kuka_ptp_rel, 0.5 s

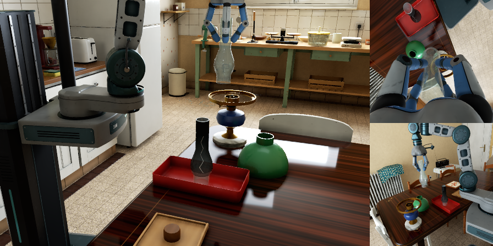R joints 10 -32 1 80 -2 98 -66, 519 94 420, 0 -1 -100, 0 100 -1, 31, tips 0 -25 156, 26 0 157, 0 25 157, -25 0 157. Torso joints 592. Base. Camera 532 -989 526, -12 93 -35, 99 13 0

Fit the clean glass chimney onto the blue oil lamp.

PTP_REL {A1 -11.13, A2 1.74, A3 12.00, A4 -10.41, A5 -0.07, A6 -1.58, A7 9.46}
GRIP(16.3)
